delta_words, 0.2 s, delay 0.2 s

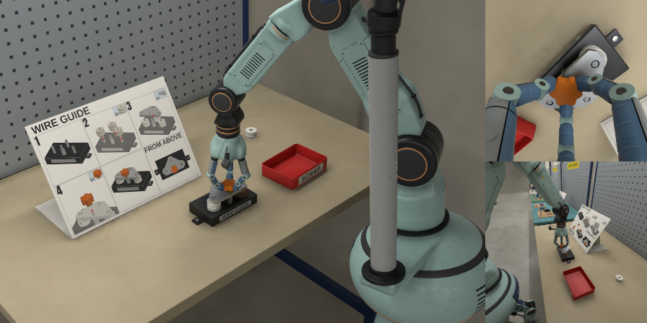R -41 957 1417, 0 100 0, -84 0 54, 25, tips 0 -21 146, 18 10 146, -18 11 146. Base. Camera 1046, 0 53 85, 100 1 0

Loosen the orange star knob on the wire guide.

R up 1 ccw 55 close 15t500510496i488493494m513493494
